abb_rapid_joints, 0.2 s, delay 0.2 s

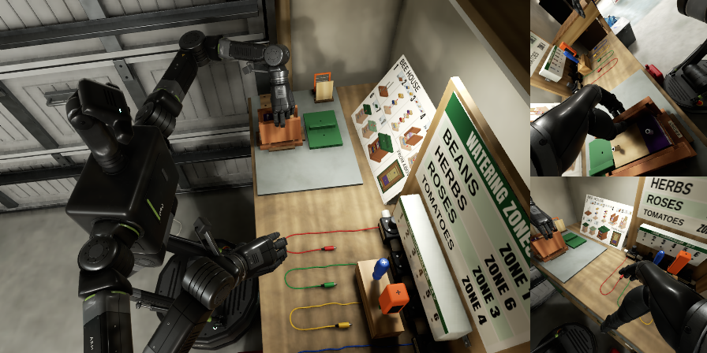R joints 92 71 -61 124 -73 67 -136, 367 -164 257, -19 46 -87, 92 39 0, 96, tips 15 -12 123, 21 106 124, 4 106 125, -13 107 122, -28 104 102. L joints 123 78 -115 99 130 -77 -65, 393 354 145, 0 0 -100, -14 99 0, 11, tips 14 -32 124, 23 -58 125, 5 -58 125, -10 -43 56, -22 -42 51. Torso joints 286. Base. Camera 486 -492 1015, -12 57 -81, 99 7 -9
T_ROB_R: MoveAbsJ [92.4,71.2,-61.5,124.4,-73.2,66.7,-136.2], vmax, fine, tool0;
T_ROB_R: g_MoveTo 96.0;
T_ROB_R: Set_thumb [15.0,-12.1,123.1];
T_ROB_R: Set_index [21.1,105.7,124.2];
T_ROB_R: Set_middle [4.0,106.3,125.3];
T_ROB_R: Set_ring [-12.5,106.7,121.6];
T_ROB_R: Set_little [-28.1,104.4,102.2];
T_ROB_L: MoveAbsJ [122.9,78.0,-115.5,98.5,129.8,-76.5,-65.4], vmax, fine, tool0;
T_ROB_L: g_MoveTo 10.8;
T_ROB_L: Set_thumb [13.6,-32.0,124.5];
T_ROB_L: Set_index [22.9,-58.1,125.1];
T_ROB_L: Set_middle [5.1,-57.5,124.9];
T_ROB_L: Set_ring [-10.2,-43.0,55.6];
T_ROB_L: Set_little [-21.8,-41.6,50.9];
Set_torso [286.3];
Set_base [0.0,0.0,0.0];

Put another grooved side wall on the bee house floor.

T_ROB_R: Set_thumb [14.9,-12.0,123.1];
T_ROB_L: MoveAbsJ [122.1,77.9,-115.4,97.2,130.8,-77.8,-68.0], vmax, fine, tool0;
T_ROB_L: g_MoveTo 0.0;
T_ROB_L: Set_thumb [13.5,-51.6,118.2];
T_ROB_L: Set_index [21.8,-50.4,122.0];
T_ROB_L: Set_middle [5.0,-45.0,118.3];
T_ROB_L: Set_ring [-10.6,-42.5,55.9];
T_ROB_L: Set_little [-21.2,-40.7,51.5];
Set_base [-0.1,0.1,0.0];
